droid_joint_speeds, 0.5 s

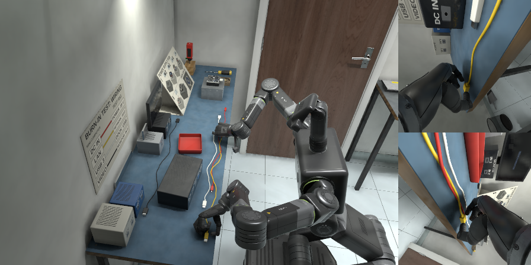R joints 121 62 -125 130 33 -96 58, 470 -389 9, -2 -73 -68, 100 -3 -1, 12, tips 17 27 106, 18 66 107, 6 43 74, -10 40 66, -22 39 60. L joints 120 39 -124 128 45 -104 74, 473 281 9, 0 73 -68, -100 1 0, 17, tips 17 -24 106, 17 -70 108, 6 -43 74, -10 -40 66, -21 -39 59. Torso joints 151. Base. Camera 415 1005 1112, 11 -78 -62, -99 -15 2

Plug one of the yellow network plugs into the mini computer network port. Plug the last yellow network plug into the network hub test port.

[-0.02, 0.03, -0.01, 0.06, -0.03, -0.04, 0.02, 0.86, 0.000, 0.000, 0.000, 0.000, 0.000, 0.000, 0.000, 0.000, 0.000, 0.000, 0.000, 0.000, 0.000, 0.000, 0.000, -0.01, 0.00, 0.00, 0.00, -0.01, 0.00, 0.00, 0.82, 0.000, 0.000, 0.000, 0.000, 0.000, 0.000, 0.000, 0.000, 0.000, 0.000, 0.000, 0.000, 0.000, 0.000, 0.000, 0.000, 0.000, 0.000, 0.000]
